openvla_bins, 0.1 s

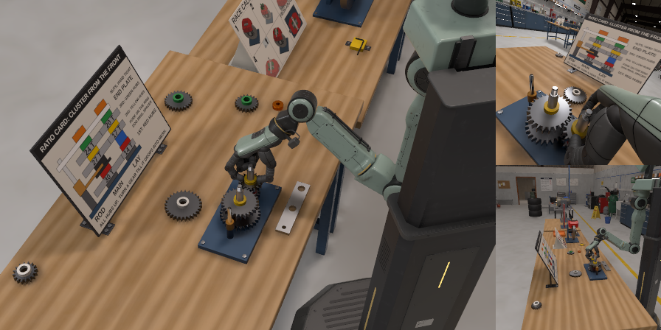R 6 45 1813, -4 86 50, -99 -10 9, 20, tips 23 29 129, 23 82 131, 8 55 76, -13 51 68. Base. Camera 1464, 0 -67 -75

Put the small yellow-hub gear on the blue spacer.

128 128 128 128 128 128 55 128 128 128 128 128 128 128 128 129 128 128 129 128 128 128
